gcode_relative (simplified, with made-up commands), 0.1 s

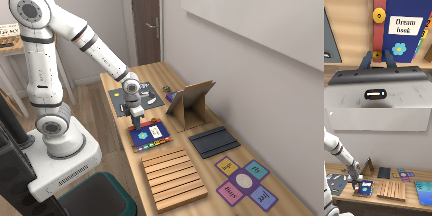R 338 -150 46, 0 0 -100, -23 -97 0, 37. Base. Camera -20 -723 669, 53 58 -62, 73 -69 -2

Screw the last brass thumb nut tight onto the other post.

G91 G1 X0.1 Y0.0 Z5.4
